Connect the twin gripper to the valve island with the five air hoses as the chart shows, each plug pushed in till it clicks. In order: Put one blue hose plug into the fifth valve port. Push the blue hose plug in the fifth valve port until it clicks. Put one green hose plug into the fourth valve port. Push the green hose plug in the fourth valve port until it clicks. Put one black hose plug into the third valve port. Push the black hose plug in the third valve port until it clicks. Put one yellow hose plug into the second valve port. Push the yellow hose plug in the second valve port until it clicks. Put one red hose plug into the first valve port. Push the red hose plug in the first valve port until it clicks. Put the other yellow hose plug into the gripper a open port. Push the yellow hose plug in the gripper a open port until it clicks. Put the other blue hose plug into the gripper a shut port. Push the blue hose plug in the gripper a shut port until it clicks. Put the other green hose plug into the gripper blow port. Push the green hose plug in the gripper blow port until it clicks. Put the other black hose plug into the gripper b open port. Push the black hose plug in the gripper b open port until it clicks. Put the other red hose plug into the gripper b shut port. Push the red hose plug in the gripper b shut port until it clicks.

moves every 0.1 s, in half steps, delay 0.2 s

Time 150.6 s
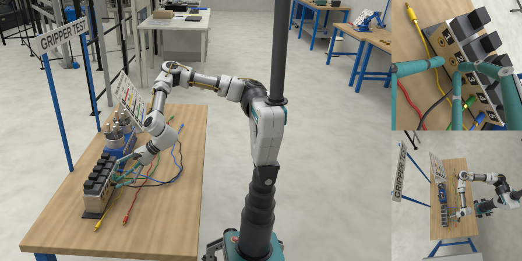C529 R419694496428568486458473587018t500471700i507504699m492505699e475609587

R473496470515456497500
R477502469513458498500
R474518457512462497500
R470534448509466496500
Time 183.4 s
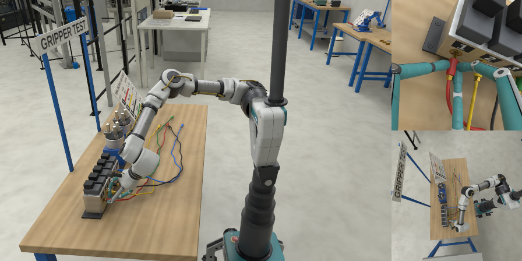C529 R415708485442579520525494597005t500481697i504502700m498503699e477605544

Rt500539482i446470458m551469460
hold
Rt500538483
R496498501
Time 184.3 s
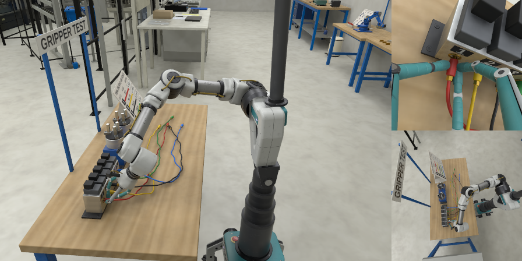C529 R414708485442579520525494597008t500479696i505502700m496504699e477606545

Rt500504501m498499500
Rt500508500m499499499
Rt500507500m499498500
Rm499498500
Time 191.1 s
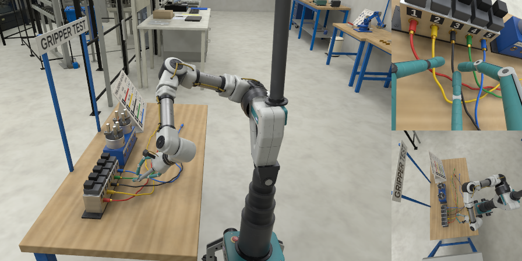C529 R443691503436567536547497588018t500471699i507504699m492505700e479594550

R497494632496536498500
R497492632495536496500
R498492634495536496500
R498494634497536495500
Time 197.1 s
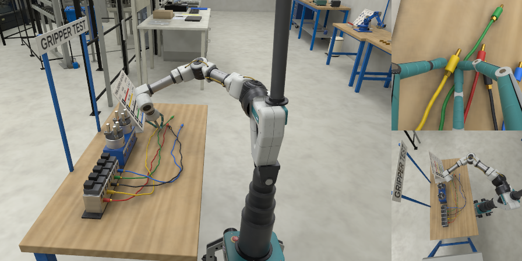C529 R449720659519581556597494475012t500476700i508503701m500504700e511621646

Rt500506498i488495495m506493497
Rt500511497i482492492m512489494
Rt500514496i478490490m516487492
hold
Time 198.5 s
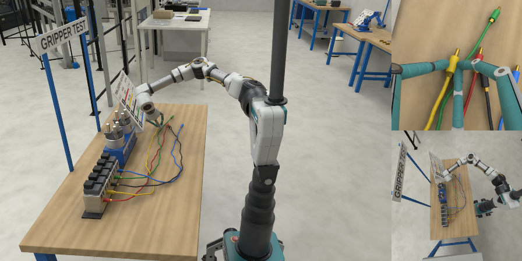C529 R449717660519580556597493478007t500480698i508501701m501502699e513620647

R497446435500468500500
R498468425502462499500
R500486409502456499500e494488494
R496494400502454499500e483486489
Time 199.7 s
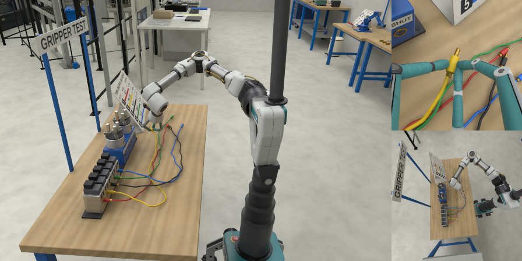C529 R444702619479580556590494543007t500480698i508501701m501502699e510611644

R493498392500454500500t500514496i475489489m517487491
R493496392498454501500
R493498392498454501500
R494498393498452501500
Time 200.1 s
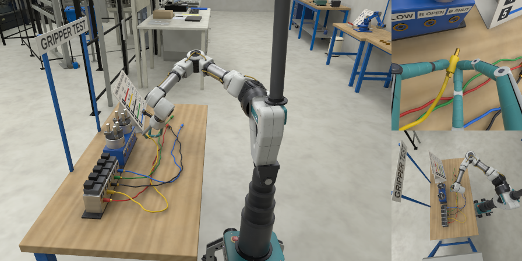C529 R441702601464580548575494566007t500480698i508501701m501502699e504608638

R492498395501452502500e470492465
R493498399501452502500
R491500417499456503500
R488504438498462501500t500515496i474489488m518487490
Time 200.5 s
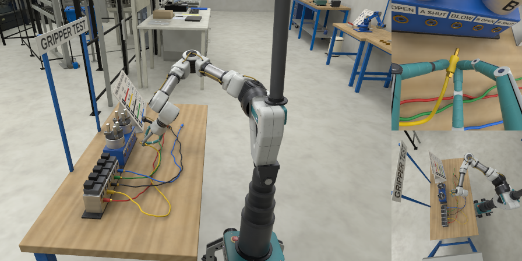C529 R439702582452580536554494584007t500480698i508501701m501502699e498607632

R471516457500468500500t500517495i471487486m521485488
R455526465500472500500t500513496i475489488m517487490
R450528478500478500500m517487491
R457524490500484500500
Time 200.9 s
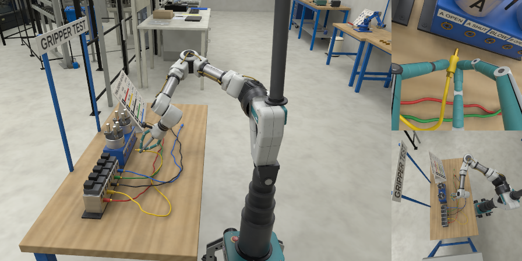C529 R435703569444579524533494594007t500480698i508501701m501503699e496607629

R477514498
hold
hold
hold
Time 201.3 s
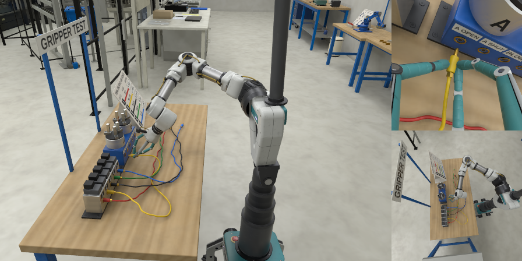C529 R428708567442579519523494597008t500480698i508501701m501503699e494609628

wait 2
R493496500501498502500
R487494502501496502500e504496507
R483494504500496500500e506498506
R483496504e504494507
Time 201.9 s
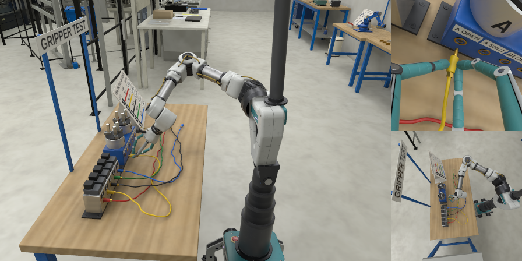C529 R427708567442579518522494597008t500480698i508501701m501503699e494609628

R484496501e502500503
R487496499
hold
R498498497
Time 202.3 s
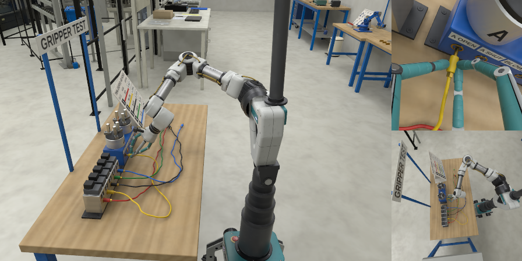C529 R424708567441579517520494598008t500480698i508501701m501503699e495608628

hold
hold
hold
R496496501
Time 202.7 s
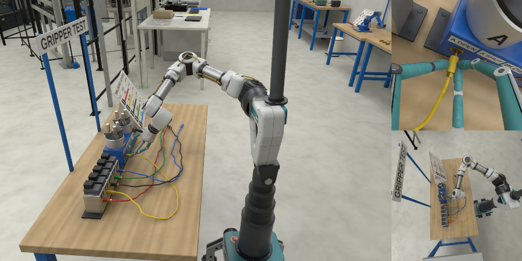C529 R423708567442579517520494598008t500480698i508501701m501502699e494609628

R490496499
R486496500t500515496i474489488m518487490
R486498500t500517495i472488486m521485488
R486498500t500519494i469486484m523484486
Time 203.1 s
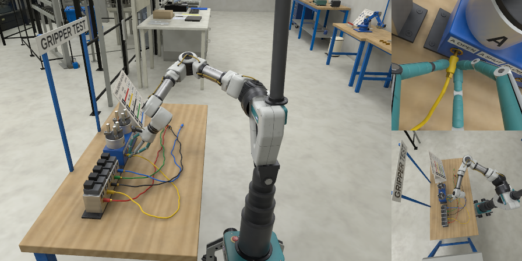C529 R422708567442580517520494598007t500480698i508501701m501502699e494609628

R491498501t500520494i468485484m525483486
hold
Rt500519494
hold
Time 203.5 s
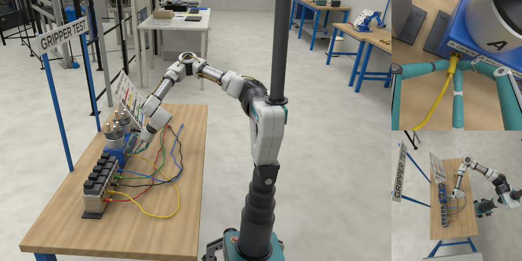C529 R421708567442580517520494598007t500481698i507501701m501502699e494609628

hold
R496498501501500502500t500492500i500504499m493501500
Rt500493499
Rt500493499m493502500
R501498497t500494500
Rt500498501
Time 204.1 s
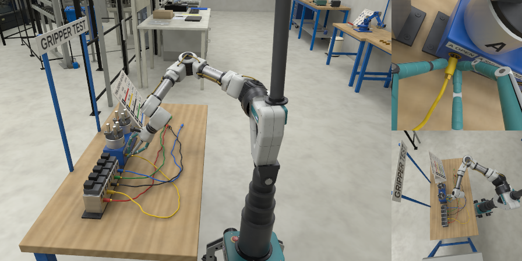C529 R420708568441579517520494598012t500475698i507503700m496503699e494609628

Rt500500502
hold
Rt500500501
hold
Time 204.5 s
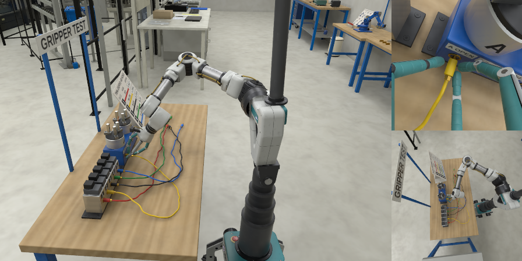C529 R420708568441579517520494598018t500471698i507504700m492504699e494609628

hold
R511498498501498504500t500505500
R519500497501498509500
R529500497503498512500t500505500
R531500496504498517500t500505500
R531502496504498517500t500505500
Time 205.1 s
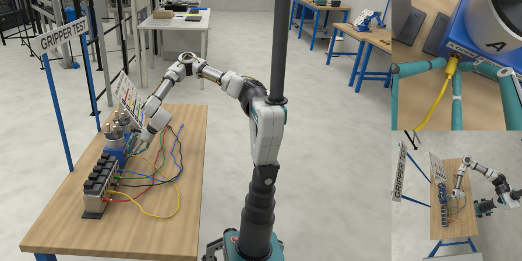C529 R421708567440578517519494598015t500475699i507505700m492504699e494609628

R527502497504498517500t500501500i497498499m502499500
R521504496504498517500t500504498i491495496m507496497e495508496
R514504493504498517500t500507498i491494496m510494496
R512504492504498514500t500507498i492495496m510495496
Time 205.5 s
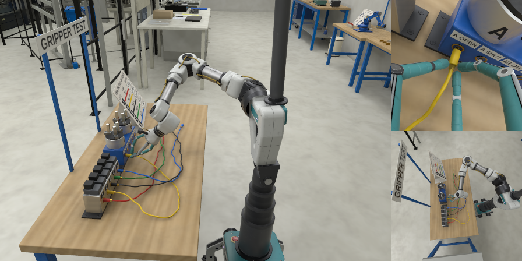C529 R425708567433572517519494598012t500479700i507504700m493504699e494611629

R509502492503498512500t500498501i503503501m498503501
R508500494t500501501
hold
Rt500503501
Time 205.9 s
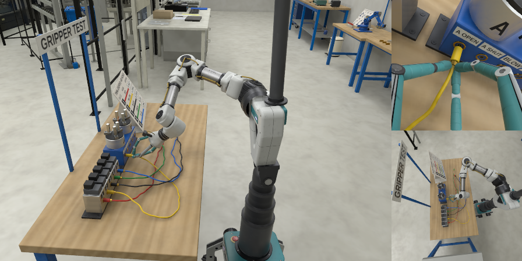C529 R426709566426565518518493598005t500484698i505501698m495502698e493612627

Rt500504500
R493496500t500504500
R484496501t500505500
R477494501t500501500
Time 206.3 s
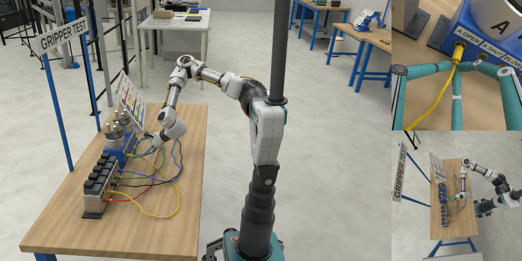C529 R427709566425564518518493598007t500486700i507503699m493504699e492613627

R472494502t500505498i493496498m507496498
R468492502t500510496i488492495m514492494
R461492502t500513495i486490494m518489492
R456492506
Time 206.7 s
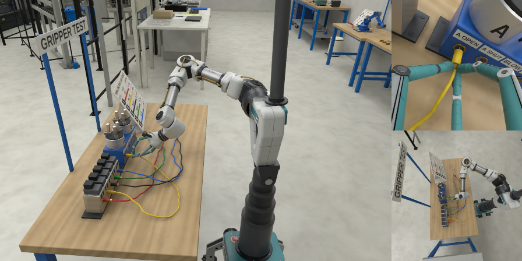C529 R425709566426565518518493598003t500489699i503504698m493504699e492613627

R454492507
R458492506
hold
R468494507m516491493
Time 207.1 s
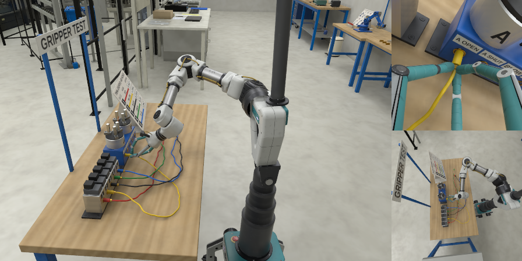C529 R423708566427566517517493598001t500489698i502504696m495503699e493612627

R480496506
R491498504
R502498503e501502502
R511500502
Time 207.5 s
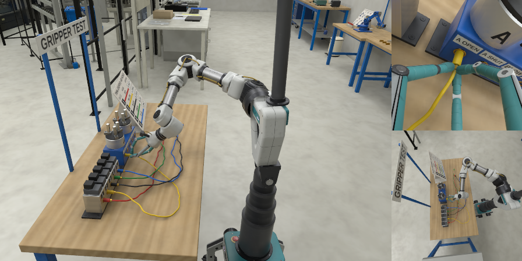C529 R423708566426566517517493598001t500489698i502504696m495503699e493613627

R519500499
R519500499
hold
hold
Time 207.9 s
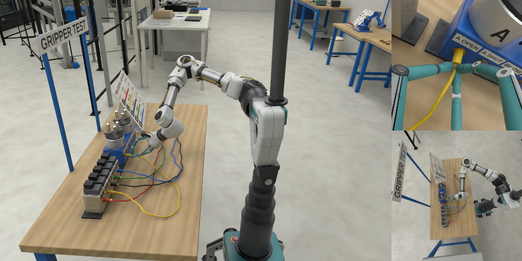C529 R424709566425564517517493598001t500489698i503503697m495502699e492613627

hold
Rt500495500i505502502m497502501
hold
Rt500495500m497502500
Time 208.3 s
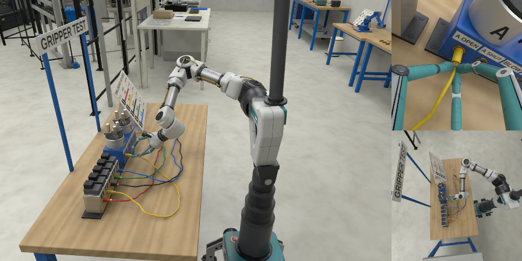C529 R424709566425564518518493598001t500488699i503503698m495502699e492613627

Rt500494501
R501498497t500494501
Rt500494500
Rt500494500
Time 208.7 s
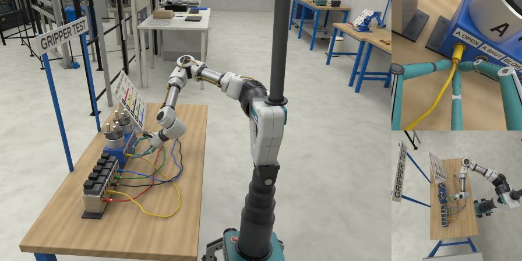C529 R426709566425564518518493598012t500480699i508504699m492504699e492613627

Rt500494500
hold
hold
hold
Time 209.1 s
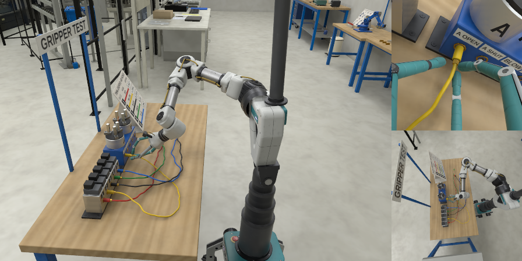C529 R426709566425564518518493598017t500472699i508504699m492504699e492613627

R506484498
R512470497
R526452495500508500500e506472506
R538442496499516498500
R548444511496526498500
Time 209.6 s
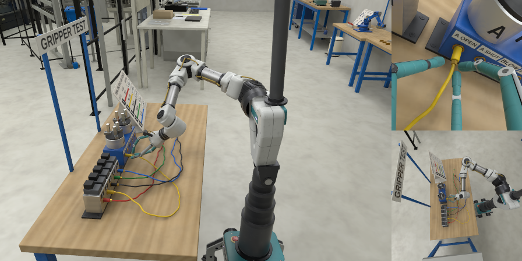C529 R427706566426564518518493598018t500471699i508504699m492504699e493612627

R556454530496534498500
R552468545495540496500
R544480548495544496500
R539488556495548496500
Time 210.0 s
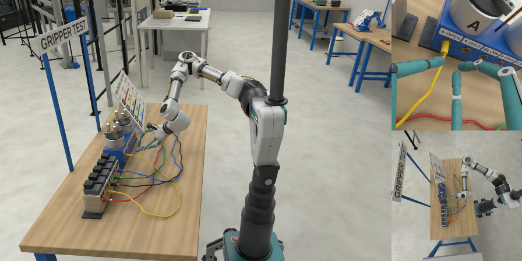C529 R436697571431566529535496593018t500471699i508504699m492504699e494608628

R540492564495548496500e512504518
R542492573494548494500e524506529
R544492577492548496500e532508537
R545492578492550496500e534508540
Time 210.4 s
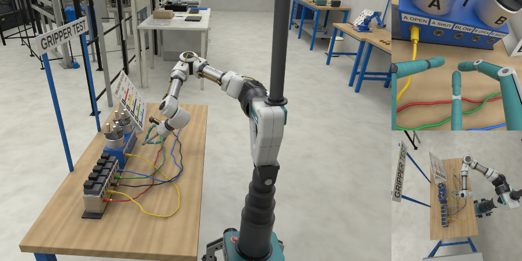C529 R442696581441569543556497583018t500471699i508504699m492504699e495608629

R545494578495550496500
R542492578495548496500
R542492578495548496500
R543492579494548494500
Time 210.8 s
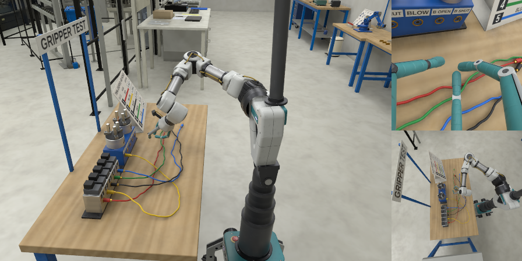C529 R450696595457572554577499563018t500471699i508504699m492504699e500609635

R543492582494548494500
R542492580494548494500
R542492580495548496500
R542492580495548496500e554512541
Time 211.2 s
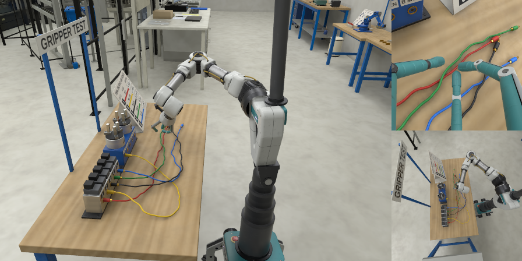C529 R459695610475575561592499539018t500471699i508504699m492504699e508611642

R542492580495548496500e556512537
R539494573495548496500e548510533
R533498564495548496500
R533508564495542496500
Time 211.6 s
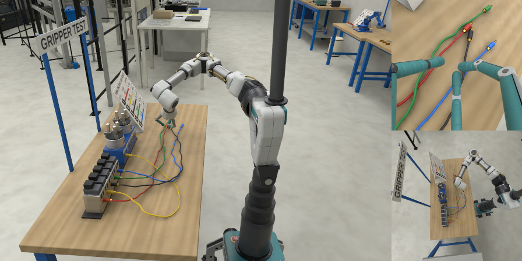C529 R468694625497578562600497509018t500471699i508504699m492504699e519614651

R539516570495538496500
R545526575495534496500
R546534573496532498500
R537534559496526498500
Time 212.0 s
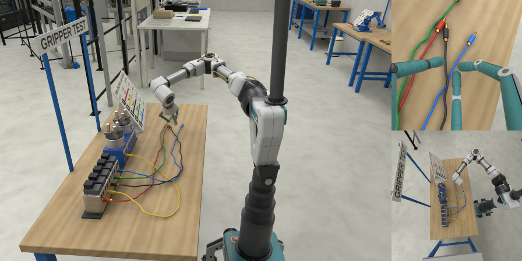C529 R474696635511580559599495488018t500471699i508504699m492504699e524616654

R528526542499520498500
R517514522
R510506508500506500500
hold
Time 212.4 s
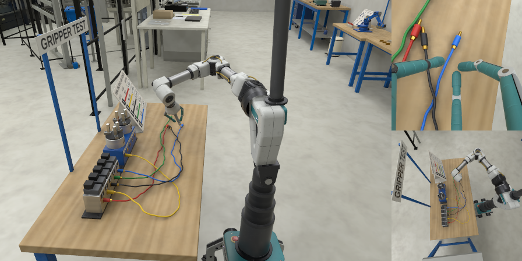C529 R480702645521581555596493473018t500471699i508504699m492504699e533620658

R502498499
hold
hold
R505504511
R510514529
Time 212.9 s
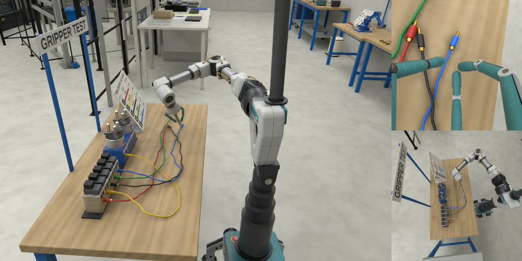C529 R481703646522581554596493471018t500471699i508504699m492504699e534621658

R518530555500498500500
R521542575
R522550577
R519552569
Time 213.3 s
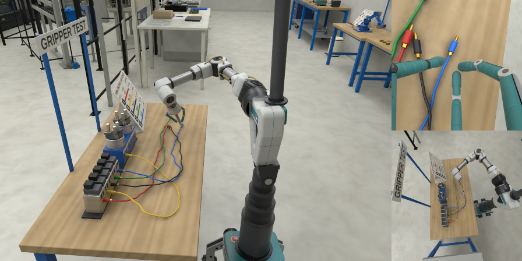C529 R482706652522581554596493472018t500471699i508504699m492504699e537622660

R512550547501498502500
R508546526
R505536511
R504526502
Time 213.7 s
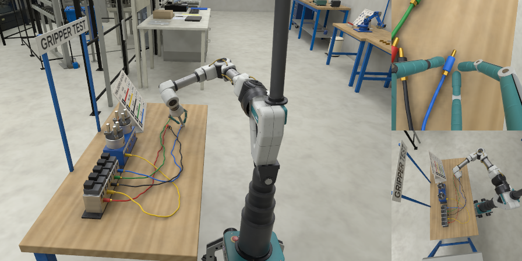C529 R485715663522581554596493472018t500471699i508504699m492504699e544625662

R502514499
hold
Rm498500501
Rt500498501m497500502
